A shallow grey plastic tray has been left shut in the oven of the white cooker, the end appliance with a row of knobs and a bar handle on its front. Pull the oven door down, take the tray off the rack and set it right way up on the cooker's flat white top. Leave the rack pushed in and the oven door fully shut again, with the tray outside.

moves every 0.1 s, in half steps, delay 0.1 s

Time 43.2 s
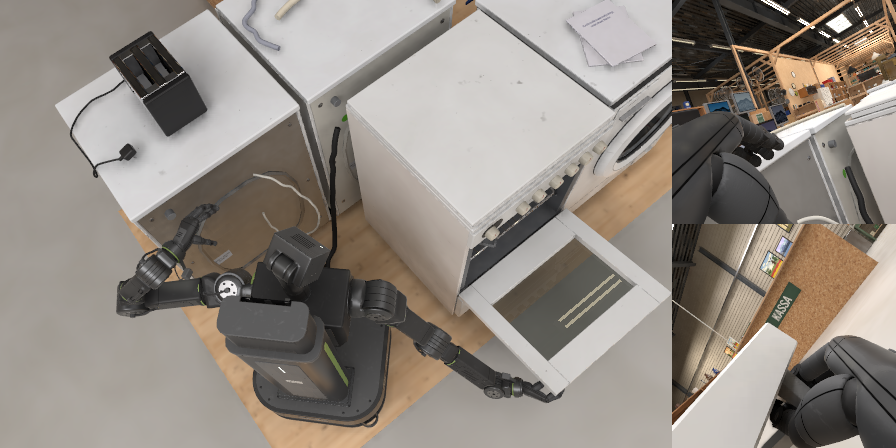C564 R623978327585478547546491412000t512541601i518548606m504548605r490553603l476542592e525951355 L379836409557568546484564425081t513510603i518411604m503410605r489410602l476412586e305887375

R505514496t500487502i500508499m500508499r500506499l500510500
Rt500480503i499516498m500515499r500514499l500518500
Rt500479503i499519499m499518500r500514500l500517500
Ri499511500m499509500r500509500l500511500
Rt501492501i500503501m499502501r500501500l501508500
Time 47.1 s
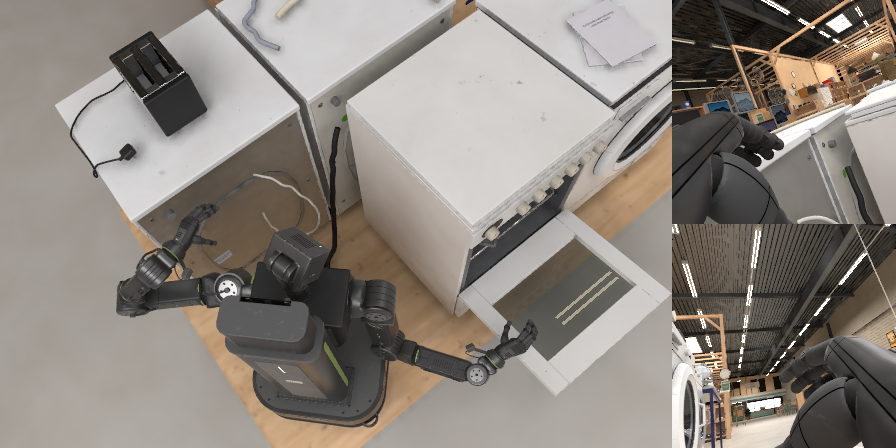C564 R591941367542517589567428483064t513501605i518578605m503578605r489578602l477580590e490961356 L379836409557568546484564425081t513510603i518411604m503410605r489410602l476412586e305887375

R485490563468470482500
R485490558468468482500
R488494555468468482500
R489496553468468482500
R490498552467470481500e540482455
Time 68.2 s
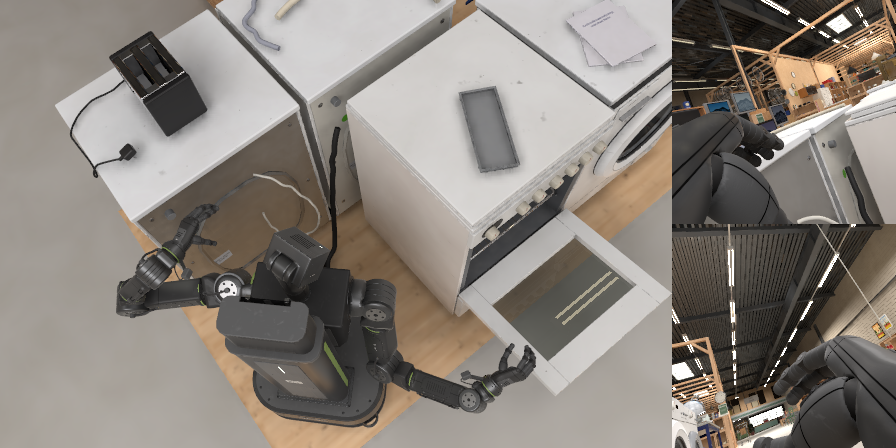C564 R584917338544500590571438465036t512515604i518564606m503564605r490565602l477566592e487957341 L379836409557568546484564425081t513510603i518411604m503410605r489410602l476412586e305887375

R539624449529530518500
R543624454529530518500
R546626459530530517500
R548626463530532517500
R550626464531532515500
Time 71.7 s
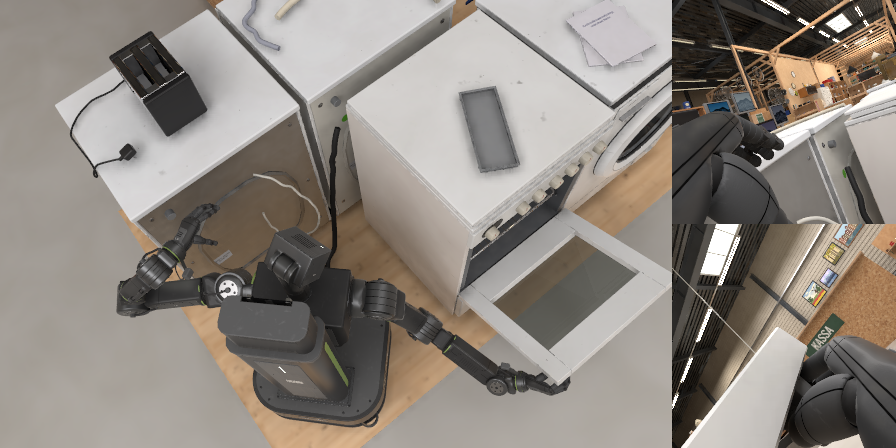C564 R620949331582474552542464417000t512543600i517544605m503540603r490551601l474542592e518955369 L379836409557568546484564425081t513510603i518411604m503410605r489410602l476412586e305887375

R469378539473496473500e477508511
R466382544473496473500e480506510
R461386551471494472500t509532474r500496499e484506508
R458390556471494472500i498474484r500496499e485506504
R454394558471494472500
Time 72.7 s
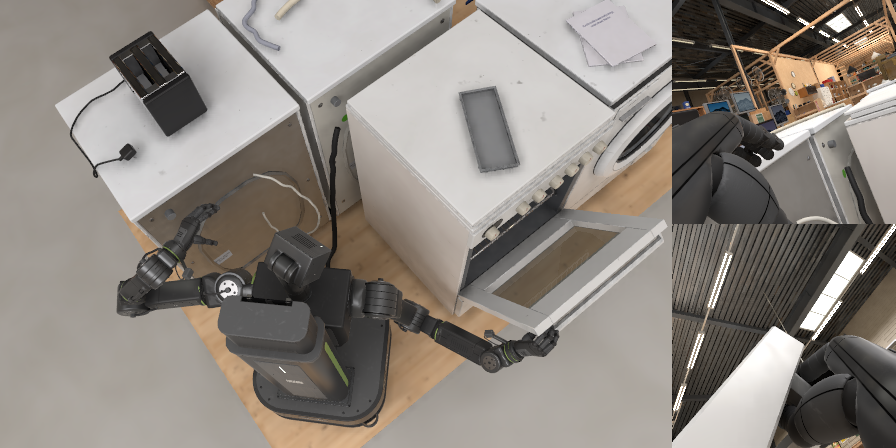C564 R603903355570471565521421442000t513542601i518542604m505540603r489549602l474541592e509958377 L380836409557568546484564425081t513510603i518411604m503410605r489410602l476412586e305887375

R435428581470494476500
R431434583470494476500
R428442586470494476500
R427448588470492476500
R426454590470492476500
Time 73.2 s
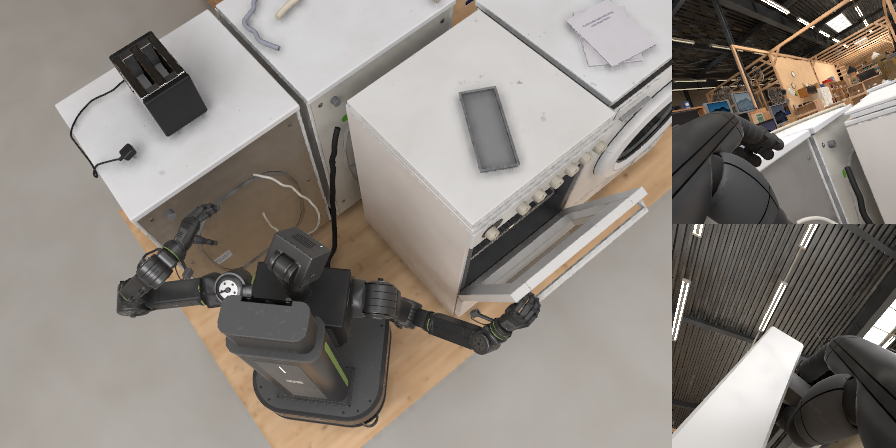C564 R589888373564474572507408461000t512542601i518542604m504540603r490549601l474541592e504959381 L379836410557568546484564425081t513510603i518411604m503410605r489410602l476412586e305887375

R425462591469494478500t509533474
R428470586471494479500
R434478578474494481500l501499500
R445484564479494485500
R454490551481496489500
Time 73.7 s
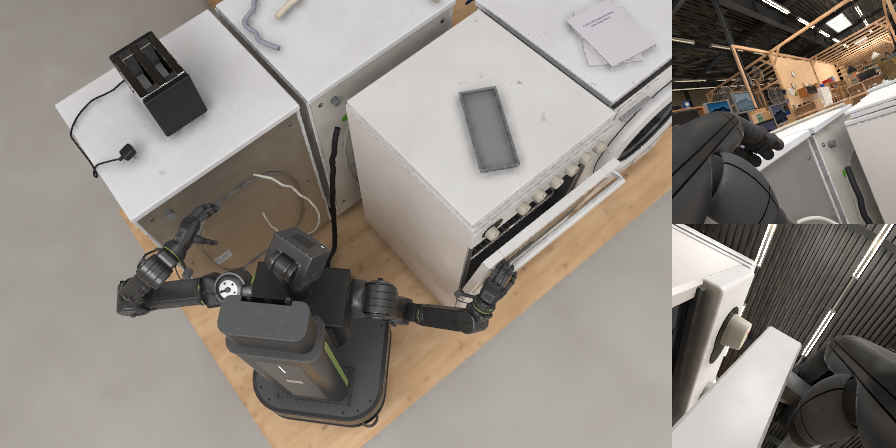C564 R573880393558479579491402481000t512542601i518542604m504540603r490548601l474541592e497960383 L379836410557568546484564425081t513510603i518411604m503410605r489410602l476412586e305887375

R467494536484496491500
R475504521t507525484i498484491m500494497r500498499
R485506507492498497500t502508496i499495498m500498499r500499500l500500499
Rt500499500i500501500m500501500r500501500l500501500
Rt500499500i500501500r500501500l500502500
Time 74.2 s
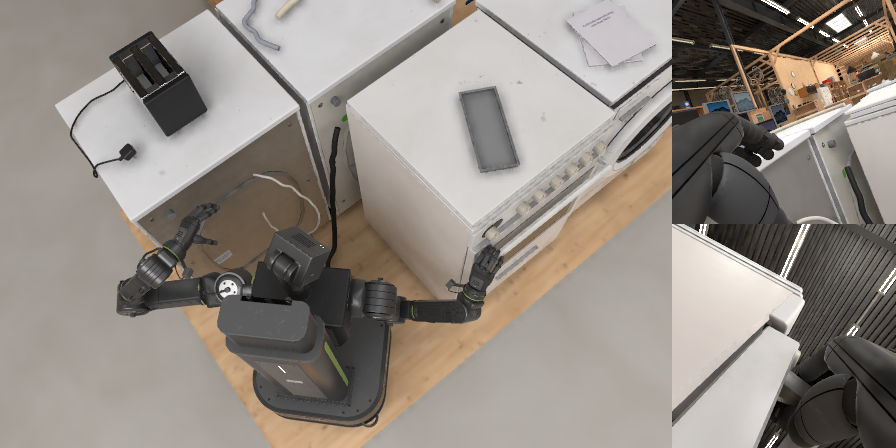C564 R566879402556482581484402490000t512541601i518543605m505540603r490549601l475541592e494960383 L380836410557568546484564425081t513510603i518411604m503410605r489410602l476412586e305887375

R497506498t500499500i500501499m500503500r500502500l500502500
Rt500499500i500501499m500504500r500502500l500503500
Rt500492501i500506500m500509501r500506500l501508500
Rt500480503i501515501m500515502r500511501l501515500
Rt500469503i501524501m499518503r500515501l501520500
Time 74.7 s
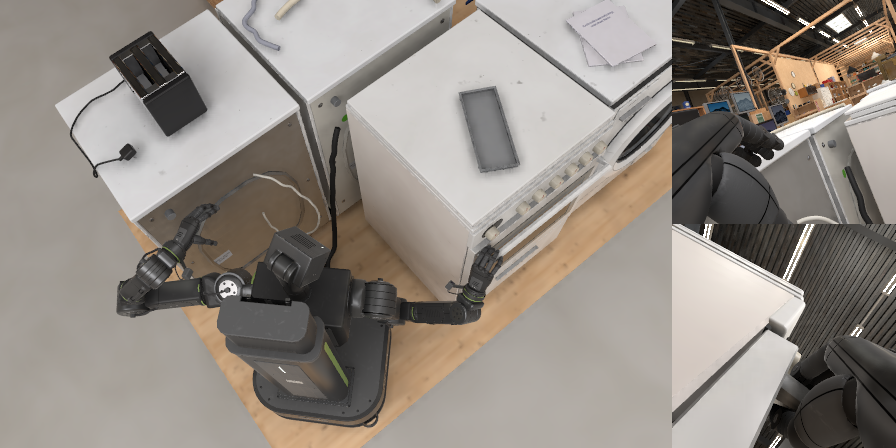C564 R566879401555483582484402491000t512539601i517546604m504543603r490552601l475545592e494961382 L379836409557568546484564425081t513510603i518411604m503410605r489410602l476412586e305887375

Rt500480502i501526501m499515502r499512501
Rt500492501i501522500r499506500l501509500
Ri501513499m500504500r500501500l501504500
R506508499i500497500r500498500
Rt500501500i500491501
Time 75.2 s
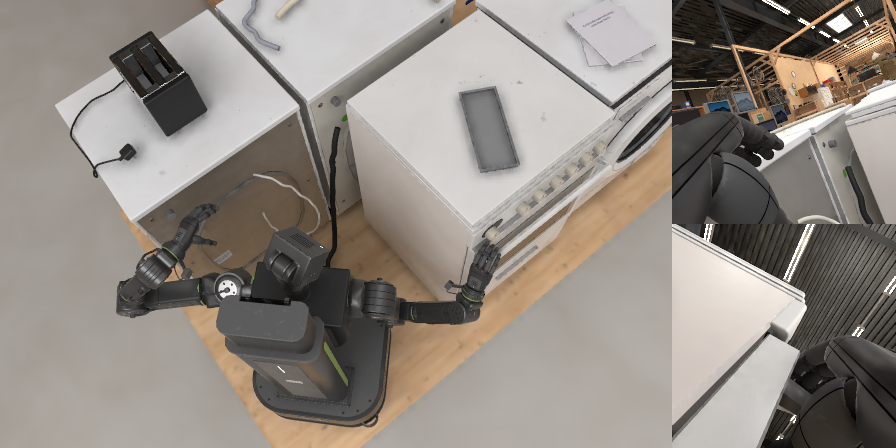C564 R565879402555483582484402491044t512513605i518575604m504564606r489567602l476566592e494961382 L379836410557568546484564425081t513510603i518411604m503410605r489410602l476412586e305887375

Ri500491501 L496510502
Ri500495501
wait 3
Ri499498500
R503508500
R503510500
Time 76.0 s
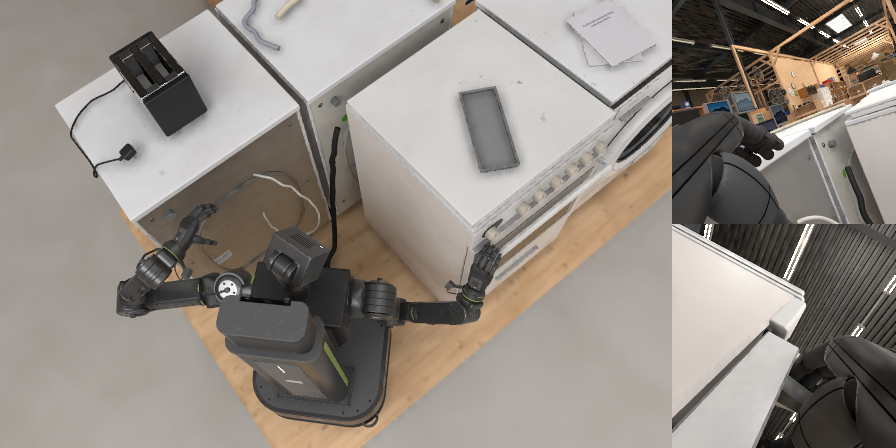C564 R566879402555484582484402491039t512514605i518566606m504564605r489566602l476567592e494961382 L379836410557568546484564425081t513510603i518411604m503410605r489410602l476412586e305887375

Ri500498499
hold
hold
R490508483504498498500i501498500
R480512463506496495500
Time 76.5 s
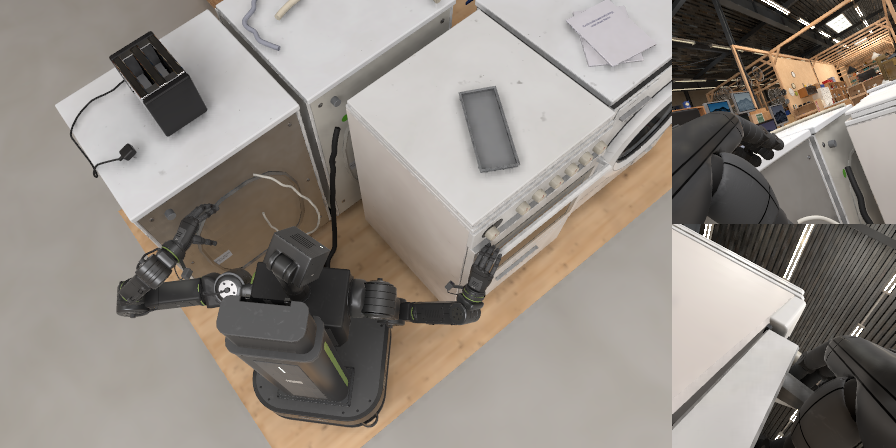C564 R566879401555484582484402491038t512514605i517564605m504564605r489566602l476567592e494961382 L379836410557568546484564425081t513510603i518411604m503410605r489410602l476412586e305887375

R473514439509496491500
R474516420510494490500t500498500i500504500m500503500r500502500l500502500
R498516400t500492500i500510500m500509500r500508500l500508500
R524516387t500487500i500515500m500513500r500513500l500512498
R555516382t500483500i500517500m500516500r500515500l500513496
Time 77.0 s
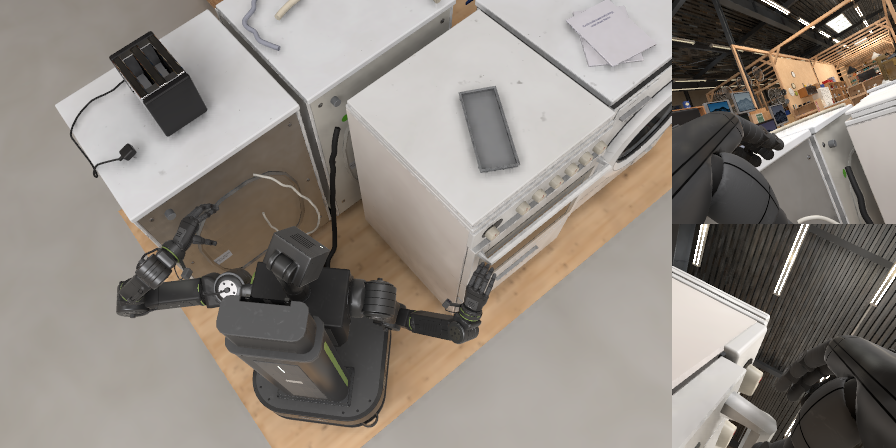C564 R561881386551476582480403485048t512509605i518570605m504570606r489571603l476573592e492961380 L379836410557568546484564425081t513510603i518411604m503410605r489410602l476412586e305887375

R569516387501500498500t500483499i500514500m500517500r500515500l500512495
R568516401l500509495
R559514421i500505499r500506499l500505497
R538510451
R520506475r500502500
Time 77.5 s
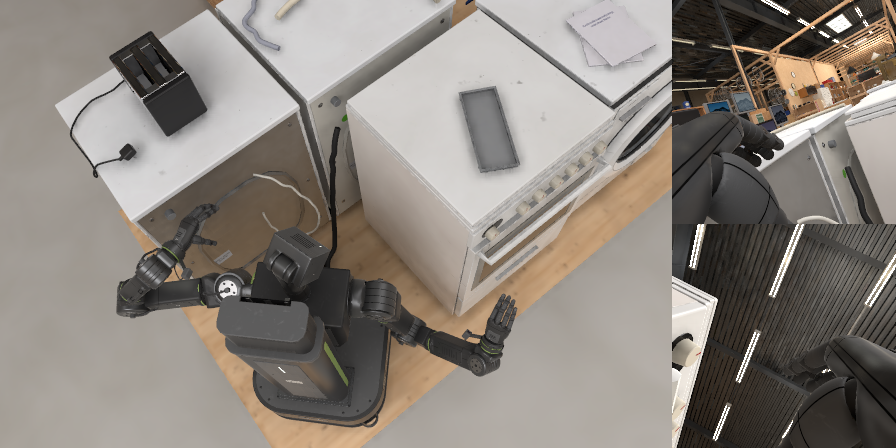C564 R574884364550475583479404484081t512490603i518588605m504589606r489589602l477585587e507960367 L379836410557568546484564425081t513510603i518411604m503410605r489410602l476412586e305887375

Rr500501500
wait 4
R500502500
hold
L496510502
R503502500
hold
hold
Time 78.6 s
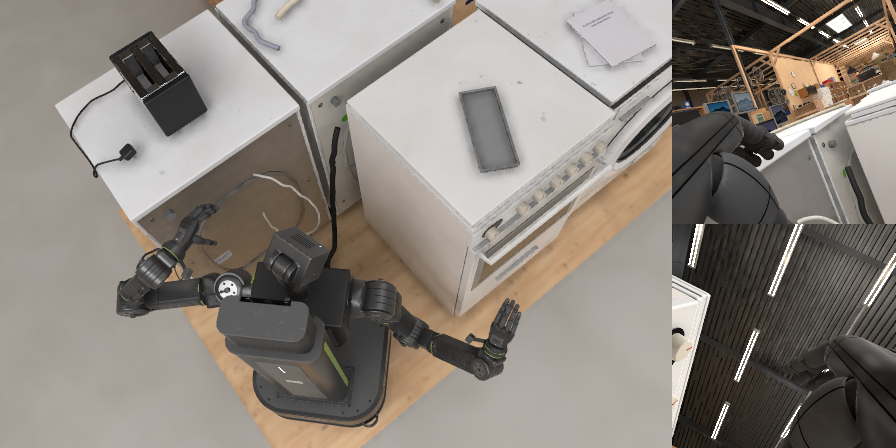C564 R575884363551475582479404484081t512490603i518589604m504590606r489590602l477585587e509959365 L379836410557568546484564425081t513510603i518411604m503410605r489410602l476412586e305887375

hold
hold
hold
hold
hold
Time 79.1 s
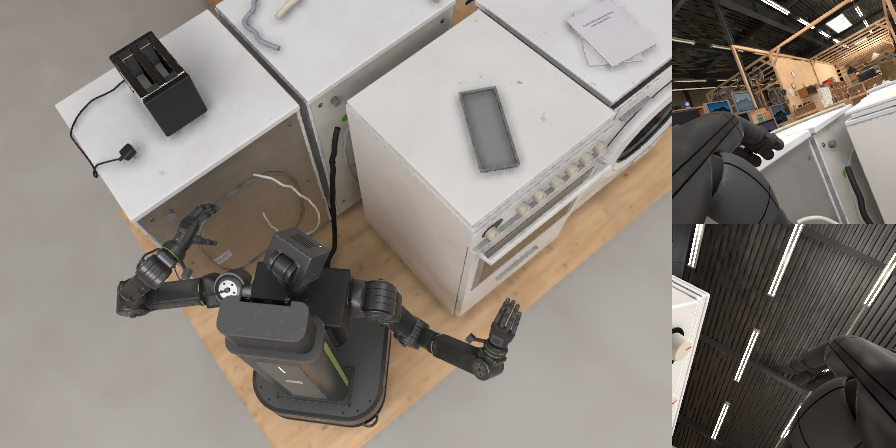C564 R575884363551475582479404484081t512490603i518589604m504590606r489590602l477585587e509959365 L379836410557568546484564425081t513510603i518411604m503410605r489410602l476412586e305887375

hold
hold
hold
hold
hold
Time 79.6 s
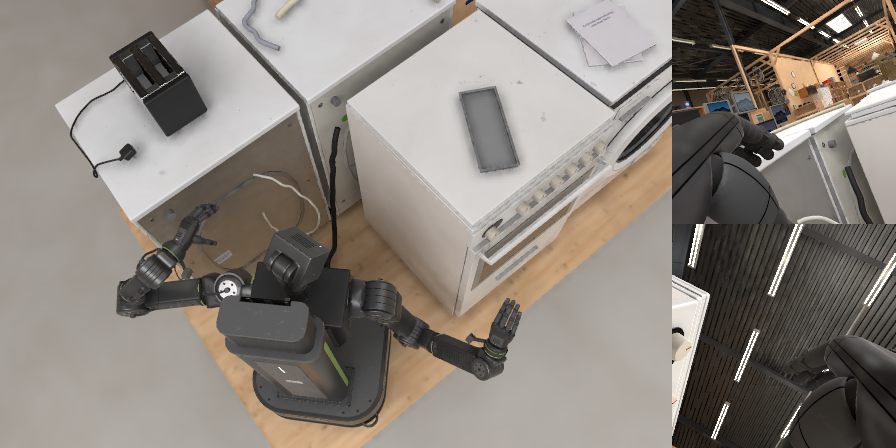C564 R575884363551475582479404484081t512490603i518589604m504590606r489590602l477585587e509959365 L379836410557568546484564425081t513510603i518411604m503410605r489410602l476412586e305887375

done
